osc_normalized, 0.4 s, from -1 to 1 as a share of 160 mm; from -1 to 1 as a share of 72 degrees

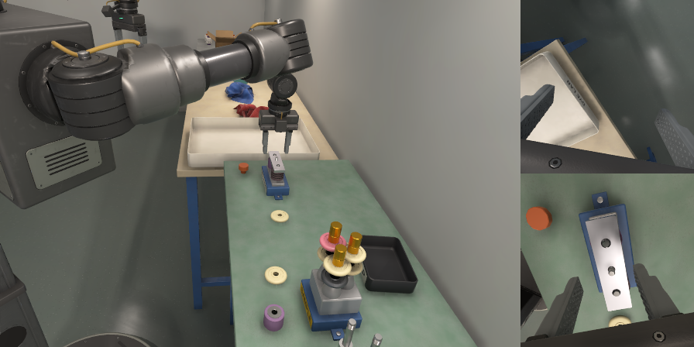R 637 -225 126, 0 0 -100, 70 -72 0, 56. L 550 312 337, 0 0 -100, 0 100 0, 110. Base. Camera -200 -732 619, 71 48 -51, 58 -81 6

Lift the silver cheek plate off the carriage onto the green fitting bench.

[-0.004, -0.012, -0.009, 0.007, 0.000, -0.006, -0.02, 0.000, 0.000, 0.000, 0.000, 0.000, 0.000, -1.00, 0.000, 0.000, 0.000]
